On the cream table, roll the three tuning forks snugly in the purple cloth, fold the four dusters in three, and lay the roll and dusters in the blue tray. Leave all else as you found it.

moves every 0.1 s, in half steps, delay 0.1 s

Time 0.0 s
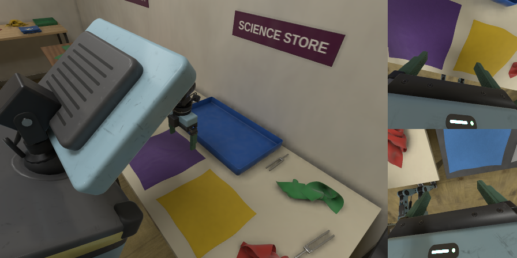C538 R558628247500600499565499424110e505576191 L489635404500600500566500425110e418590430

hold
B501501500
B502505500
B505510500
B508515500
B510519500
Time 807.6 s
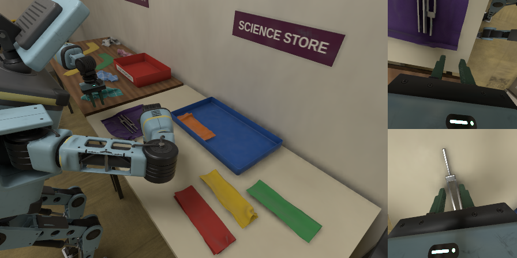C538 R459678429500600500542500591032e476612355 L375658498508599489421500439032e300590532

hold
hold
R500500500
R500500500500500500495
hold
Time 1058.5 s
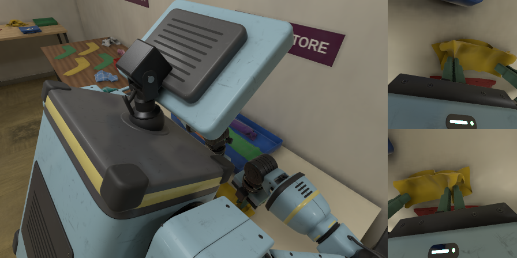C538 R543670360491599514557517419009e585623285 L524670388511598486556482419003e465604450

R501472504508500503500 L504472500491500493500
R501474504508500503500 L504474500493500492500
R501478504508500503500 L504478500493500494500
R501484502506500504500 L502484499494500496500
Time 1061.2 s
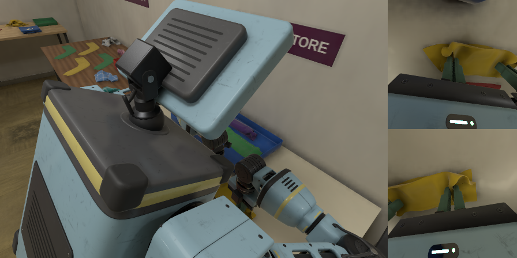C538 R544679358502600498557498418009e583625294 L523678388508599488556486419003e466607449

R500506500
R500506500
R502506499500500500506
R501506497 L500502500
R502506495500500500510
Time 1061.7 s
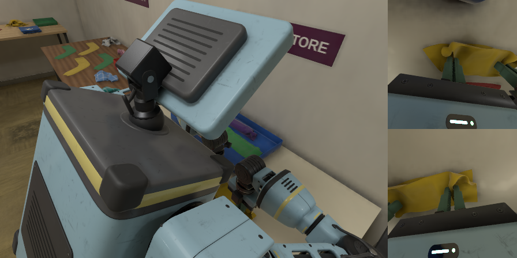C538 R544679358502600499557498418009e583625294 L523678388508599488556486419003e466608449

R504506494
R504506494500500500497
R506506493
R506506493498500501506
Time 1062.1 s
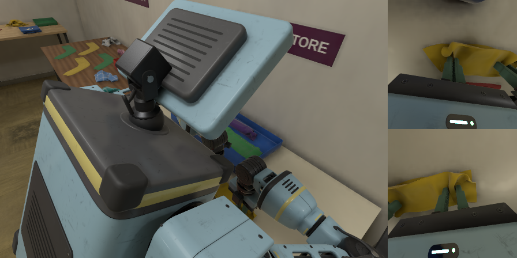C538 R544679357502600499557498418016e583625292 L523678388508599488556486419003e466608449

R503504492
R504504494500500500506
R504506494
R504504494499502498505
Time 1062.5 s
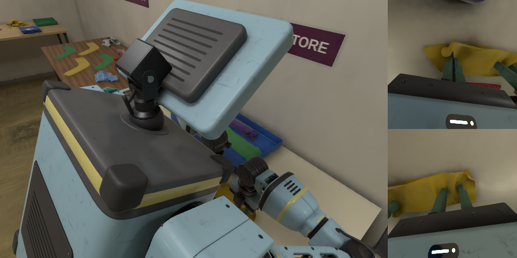C538 R545679356501600499557499418027e583625291 L523678388508599488556486419003e466608449

R505504492497502499500
R506504493498500501506
R506504493
R506506493500500500506
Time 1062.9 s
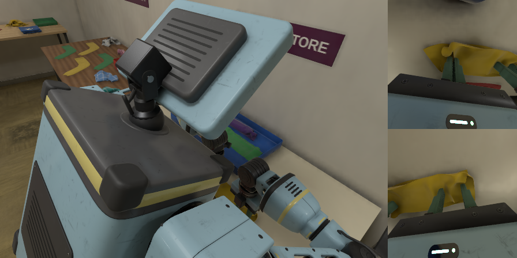C538 R546679355501600499557498418038e584625290 L523678388508599488556486419003e466608449

R506506493
R504506494
hold
hold
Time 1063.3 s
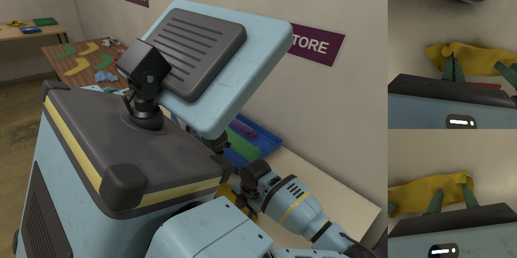C538 R546679355501600499557498418044e584625289 L523678388508599488556485419003e466608449

R503504497
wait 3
R501496497
R501488497
R502486495
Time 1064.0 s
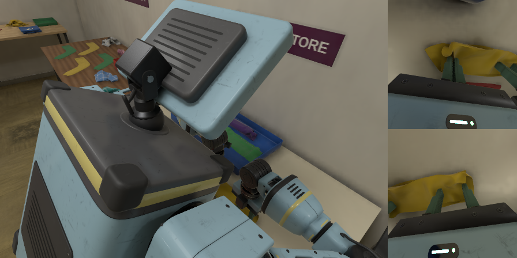C538 R547678354501600499557498418044e584624288 L523678388508599488556486419003e466608449

R503488492497500499500
R506492489
R508494486
hold
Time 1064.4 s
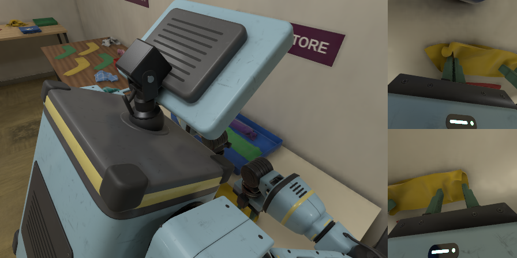C538 R547676352502600498557497418044e585623287 L523678388508599488556486419003e466608449

hold
R500500500
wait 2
R500506500
R500510500
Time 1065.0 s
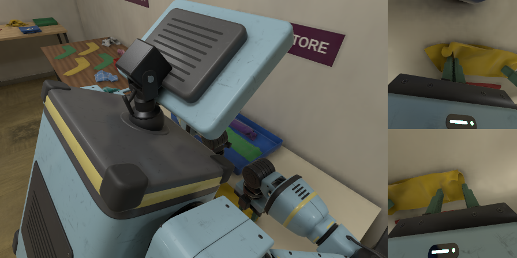C538 R548676351502600498557497418044e585623286 L523678388508599488556486419003e466608449

R500510500
R500508500
R500506500
hold
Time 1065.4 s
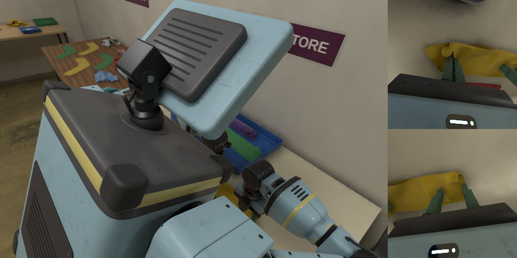C538 R548678351502600497557497418044e584624286 L523678388508599488556486419003e466608449

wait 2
R500502500
R500504500
R500506500
R500508500
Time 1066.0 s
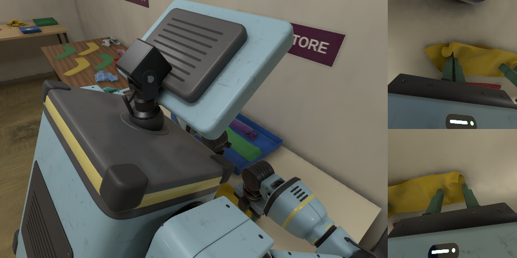C538 R548679351502600498557497418044e584624286 L523678388508599488556486419003e466608449

R500508500
R500508500
hold
hold
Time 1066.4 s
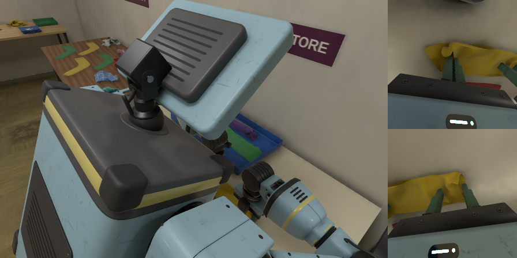C538 R548679351502600498557498418044e584624285 L523678388508599488556486419003e466608449

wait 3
R499508498500502500500
hold
R502506499500500500500
hold
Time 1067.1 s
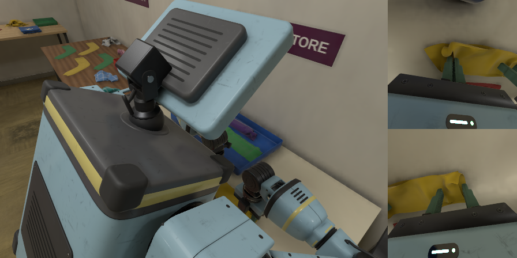C538 R548679351501600499557499418044e584624285 L523678388508599488556486419003e466608449

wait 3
R500508500
R500508500500500500500
hold
hold
R500506500
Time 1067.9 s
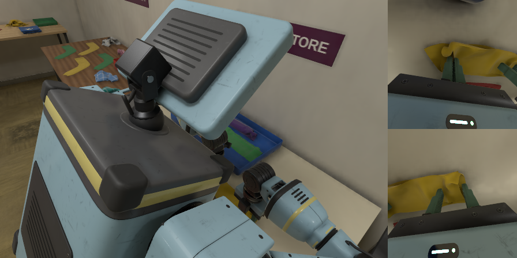C538 R548679351501600499557499418044e584625284 L523678388508599488556486419003e466608449

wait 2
R500506500498500501494
R498508501
R497508503500500500494
R497506503
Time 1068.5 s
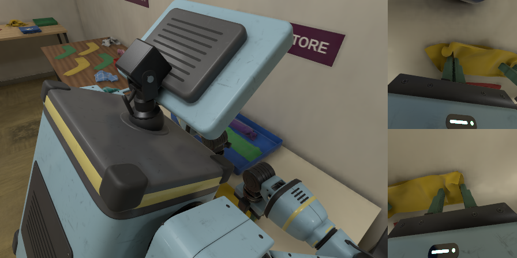C538 R547679352500600499557499418034e584625285 L523678388508599488556486419003e466608449

R497508503499500498494
R498508505
R497508503498500501495
R495508504
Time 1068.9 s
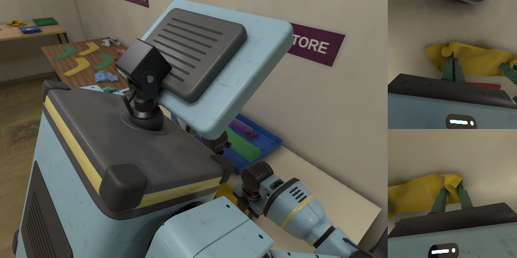C538 R547679353501600499557499418024e584625286 L523678388508599488556486419003e466608449

R497506503500500500495
R495508504
R497508503498500501495
R497508503498500501500
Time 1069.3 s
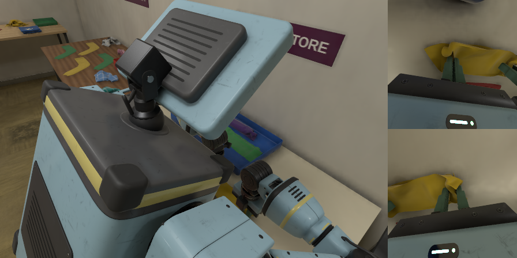C538 R546679354500600499557499418014e584625287 L523678388508599488556486419003e466608449

R497508503499500498495
R495508504
R495508504500500500497
R496508506
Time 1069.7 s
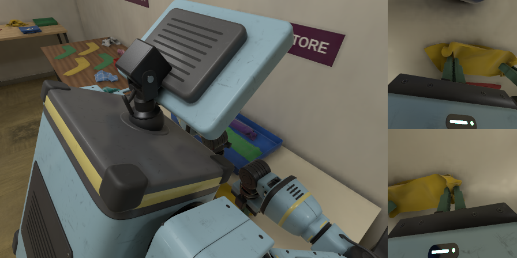C538 R546679355501600499557499418007e583626289 L523678388508599488556486419003e466608449

R496508506498500501497
R495508504
R497506503
hold
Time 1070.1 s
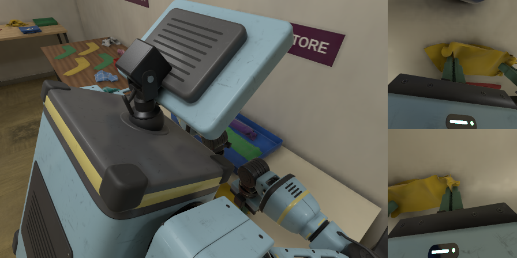C538 R545679356501600499557498418003e583626290 L523678388508599488556486419003e466608449

R498508501500500500497
hold
hold
R500508500501500502504
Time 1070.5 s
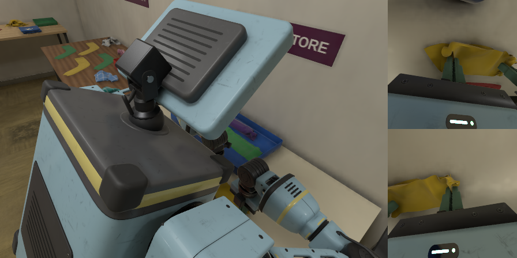C538 R545679356501600499557498418003e583626290 L523678388508599488556486419003e466608449

hold
hold
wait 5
R498498501503500503500 L500494500
R498488501509500507500 L502486499
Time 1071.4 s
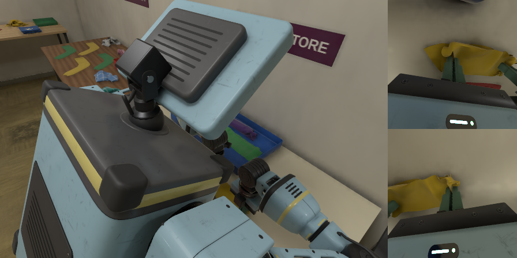C538 R545679356500600500557499418003e583626289 L523678388508599488556486419003e466607449

R498478501514498509500 L501480497497500499500
R499472503514498509500 L501478497497500497500
R498470505512500510500 L501476497497500497500
R500470504512500508500 L503476497494500496500
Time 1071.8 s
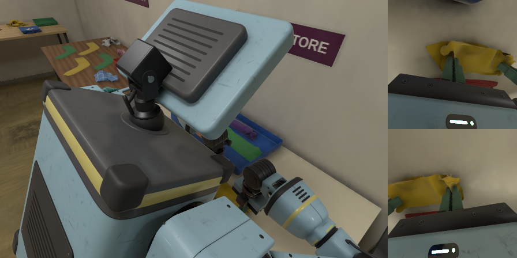C538 R545675356494599509557511419003e584624283 L523673388510599487556483419003e465606450

R500472504511500506500 L505474496494500496500
R500472504510500505500 L506474498493500494500
R500476504508500503500 L504476499495500493500e490486508
R500480504505500502500 L504480499496500495500
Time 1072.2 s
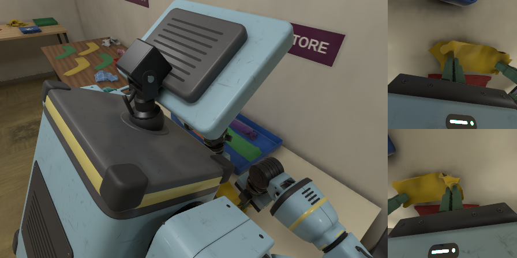C538 R544668357490598517556520420003e585623280 L524668387514598482555478420003e463604451

L502488499
hold
hold
R500500500
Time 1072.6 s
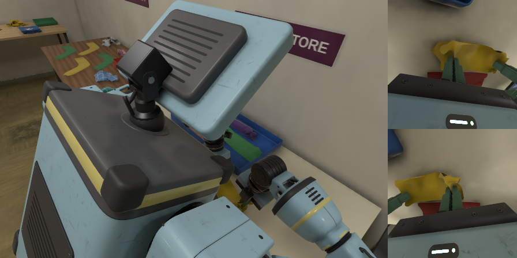C538 R544667358489598518556521420003e585622280 L524666387515597481555476420003e462603451

hold
R501496502 L501498502
R500482506503500501500 L500484504499498498500
R500464511504500500500 L499466509499498496500
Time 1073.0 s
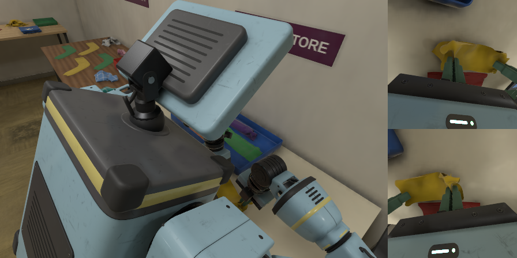C538 R545664358489597519556522420003e585622280 L524663388516597481555475420003e462602452

R500452517504500500500 L499454515497500497500
R500450523504500500500e507474523 L500452522497500497500
R501454530504498500500 L502460527497498497500
R500464532504498500500 L501466532499498496500
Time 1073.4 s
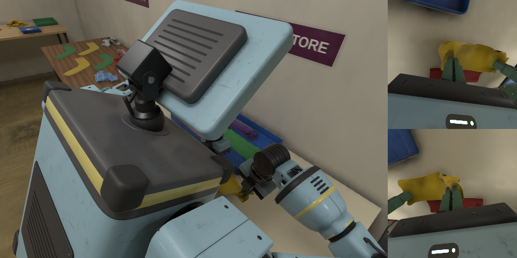C538 R545655363489597522557525421003e587617285 L524655392518596480555473421003e457598454

R502474540 L500476539
R504480550502498499500 L501480547501498497500
R503484559 L503484557
R502486566502498499500 L504486565
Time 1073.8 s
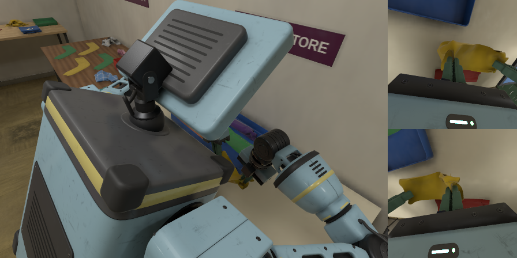C538 R545650373488597523557526422003e586615295 L524650402520596480556472422003e450596457

R504488571 L503488570500498500500e466490511
R505492573501498497500 L504490571e467490508
R502494572 L504494571502498499500
R502496572 L502498572
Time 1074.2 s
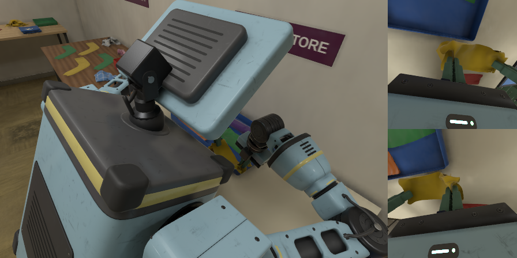C538 R546647389489597523559525423003e583613308 L525647417520596480556472422003e443594459

R502502572 L500504573502498499500
R502500578502498499500 L502500577
R501502581 L500502579500498500500
R501504581 L500504579
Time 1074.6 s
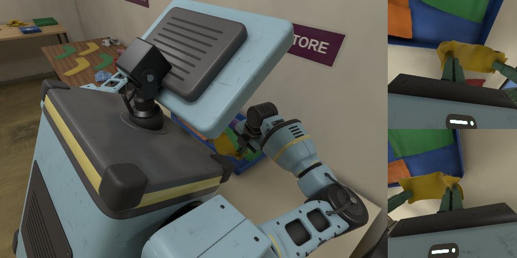C538 R546648405488597523560525424003e577612322 L525648433521596481557472423003e438596460

R502506577 L503506574
R502508566 L503508563501498497500
R502510544502498499500 L502510544502498499500
R503514525 L502514527e501498502
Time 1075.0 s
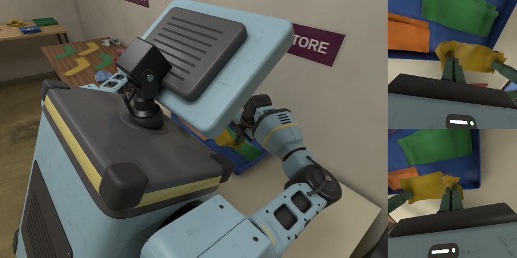C538 R547650419488597523560525424003e570611333 L525650447521596481558472423003e437597460

R504526511499500498500e494502511 L502528512503498503500
R504538505496500495500 L502538506505498502500
R503538503496500495500 L501540504505500502500
R502546499495500498500 L499544503504500505500
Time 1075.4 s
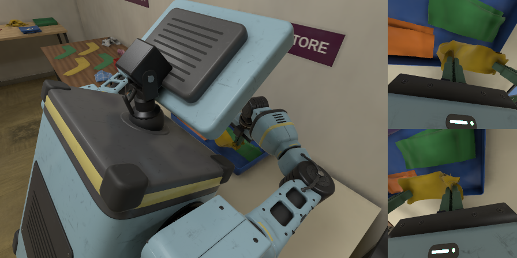C538 R547657420491597521561522424003e568612335 L525657449519597484559476423003e438598460

R502524499 L503522501
R502508499499500498500 L500508500
hold
hold
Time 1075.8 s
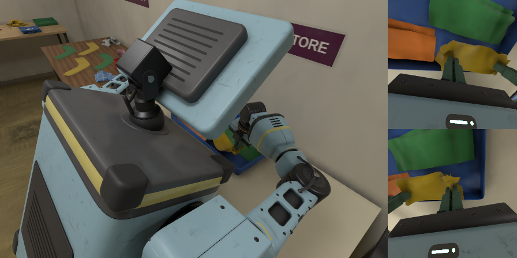C538 R548660420492598519561520423003e568614335 L525660449518597485559477423003e439599460

hold
hold
R503492501500504500500 L508490503500504500500
R504486505500508500500 L514480509502508499500
R507486508502510499500 L520478514503510497500
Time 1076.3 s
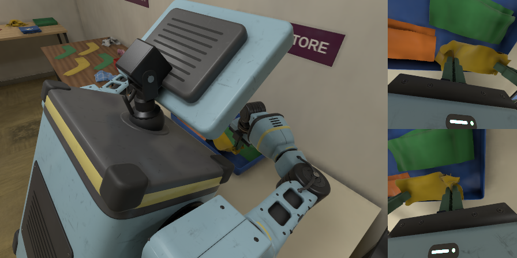C538 R548659421492598520560520422003e568613335 L526659449518597485558477421003e440599459

R510490509501512497500 L525484516503512497500
R515496511501516497500 L532492522503516497500
R517500515503518497500 L538498526503520497500
R519504516503520497500 L539504530503520497500
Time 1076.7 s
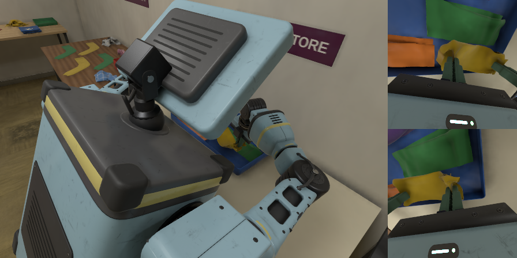C538 R551658423496598521552520417003e567612337 L532656454518597485548478415003e447599458

R517504515503520497500 L539504528503518497500
R512508510501514497500 L529510519503514497500
R509512507499508496500 L518514513504508499500
R506516504497506499500 L509520507
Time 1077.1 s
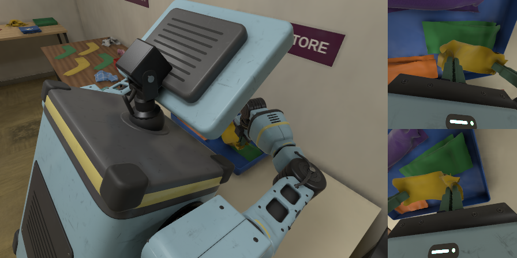C538 R554659425501597522542520411003e565612338 L539658458518597484537478410003e454601455

R503514503 L506520504503502501500
R501510502500502500500 L503514501
hold
hold
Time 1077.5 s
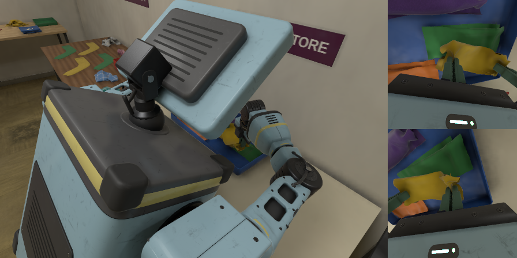C538 R554662426502598521540519410003e564613339 L540661459517597485536480409003e455602455

hold
hold
R503494501500502500500 L506490504497502499500
R503488503500504500500 L512478508497506499500
R503484503502504499500 L512474508497508499500
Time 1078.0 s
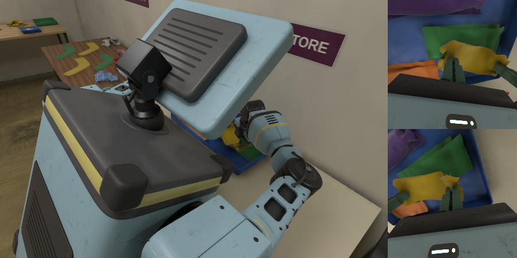C538 R555661426502598521539519410003e564612339 L541660460518597484535479409003e456601454

R503488501502506499500 L509480507
R502496499 L506490504500504500500
R500506500498502501500 L501502497
R497514497498498501500 L493516494503498501500
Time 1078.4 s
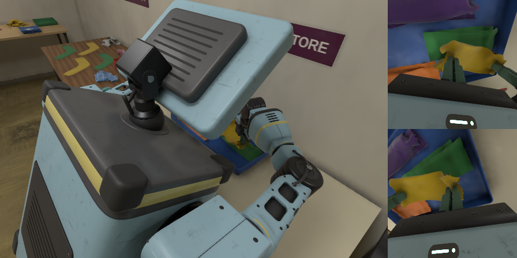C538 R555659427503598522536519409003e564612339 L543656461517597483532478408003e458600454

R493518494497494499500 L486526491503494501500
R493518492496490500500 L480524486503490501500e478500510
R490518491496490500500 L476520483501488504500
R490516491496490500500 L476516483501488504500
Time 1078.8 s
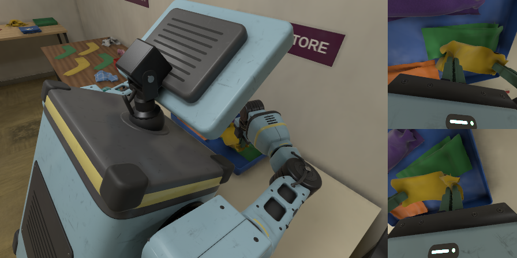C538 R554663425502598519541517410003e564614339 L539661459517598486537480409003e454601455

R492516490496488500500e504500499 L476518483501488504500
R492514490496488500500 L477518485503488503500
R494514490496490500500 L480518486504490505500
R493512492493490498500 L482516486504490505500
